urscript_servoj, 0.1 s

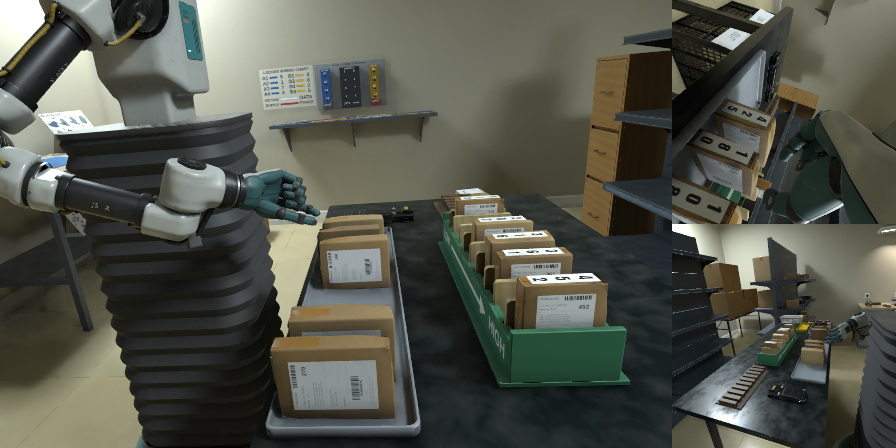R joints -41 38 112 -55 23 1, 320 -230 874, 91 -1 -42, 1 100 1, 21, tips 16 22 125, 15 71 125, 7 44 74, -10 40 66, -21 39 60. Torso joints 381. Base. Camera 434 -962 1093, -9 95 -31, 99 7 -9
servoj([-0.7172, 0.6586, 1.9596, -0.9622, 0.3996, 0.0258])
rq_move(200)
set_thumb([0.016, 0.022, 0.125])
set_index([0.015, 0.071, 0.125])
set_middle([0.007, 0.044, 0.074])
set_ring([-0.010, 0.040, 0.066])
set_little([-0.021, 0.039, 0.060])
set_torso([0.381])
set_base([0.000, 0.000, 0.0000])

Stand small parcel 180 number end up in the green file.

servoj([-0.7439, 0.5426, 1.8902, -0.9291, 0.4807, -0.1505])
set_base([0.000, 0.000, 0.0001])
